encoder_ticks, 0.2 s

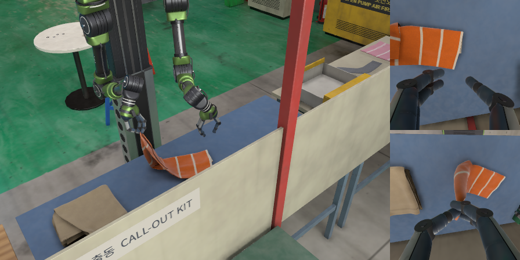R joints -3 -15 137 -34 -108 -100, 382 -246 312, 20 14 -97, -6 99 13, 0, tips 0 2 141, 12 0 144, -12 14 145. L joints -27 13 92 -42 -106 -94, 518 75 233, 0 0 -100, 34 94 0, 40, tips 0 29 146, 12 -28 146, -12 -28 147. Torso joints 818. Base. Camera 1692 -861 1367, -65 47 -60, 61 79 -4
2013,1881,3606,1658,824,906,0,0,2,141,12,0,144,-12,14,145,1739,2201,3092,1575,840,973,40,0,29,146,12,-28,146,-12,-28,147,818,0,0,2048

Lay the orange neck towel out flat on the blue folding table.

2014,1877,3599,1660,834,912,0,0,24,125,12,-19,132,-12,-5,136,1738,2200,3083,1577,846,980,40,0,29,146,12,-28,146,-12,-28,147,808,0,0,2048
